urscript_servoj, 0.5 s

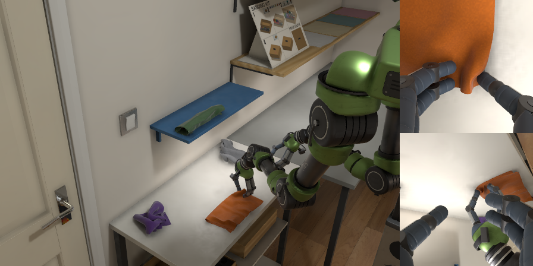R joints 23 -15 111 30 -49 -162, 489 -253 121, 38 55 -74, -82 57 0, 44, tips 0 -31 145, 12 30 146, -12 30 146. L joints -38 20 65 -22 -51 -143, 537 -100 19, -3 0 -100, 98 -17 -3, 25, tips 0 21 145, 12 -20 146, -12 -21 146. Torso joints 715. Camera -189 1071 1093, 55 -67 -50, -76 -64 1
servoj([0.4052, -0.2539, 1.9448, 0.5163, -0.8492, -2.8285]) # right
rq_move(165) # right
set_thumb([0.000, -0.031, 0.145]) # right
set_index([0.012, 0.030, 0.146]) # right
set_middle([-0.012, 0.030, 0.146]) # right
servoj([-0.6667, 0.3424, 1.1309, -0.3858, -0.8967, -2.4968]) # left
rq_move(205) # left
set_thumb([0.000, 0.021, 0.145]) # left
set_index([0.012, -0.020, 0.146]) # left
set_middle([-0.012, -0.021, 0.146]) # left
set_torso([0.715])

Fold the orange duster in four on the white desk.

servoj([-0.6689, 0.3342, 1.1418, -0.3862, -0.9009, -2.4957]) # left
rq_move(249) # left
set_thumb([0.000, 0.008, 0.141]) # left
set_index([0.012, -0.011, 0.144]) # left
set_middle([-0.012, -0.011, 0.144]) # left
